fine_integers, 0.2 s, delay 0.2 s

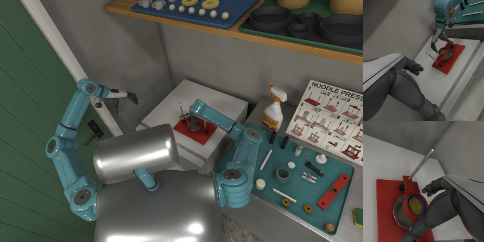R 594 -132 56, -3 6 -100, 100 9 -2, 96, tips 15 -11 123, 24 100 125, 6 103 125. L 552 198 271, 0 0 -100, -50 86 0, 96, tips 15 12 123, 21 -106 124, 4 -106 125. Base. Camera -199 -162 986, 65 8 -76, -5 -99 -15
59418,-13204,5571,-20816,-22722,-407,9600,1490,-1060,12336,2374,10021,12543,602,10337,12527,55212,19774,27112,8173,-30317,64,9600,1516,1197,12310,2120,-10566,12424,411,-10619,12530,0,0,0

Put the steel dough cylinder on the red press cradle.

59336,-13352,11022,-20819,-22720,-396,7193,1482,309,12457,2372,8884,12542,602,9110,12528,55216,19771,27137,8173,-30318,65,9600,1516,1197,12310,2120,-10566,12424,411,-10619,12530,-19,1,-4
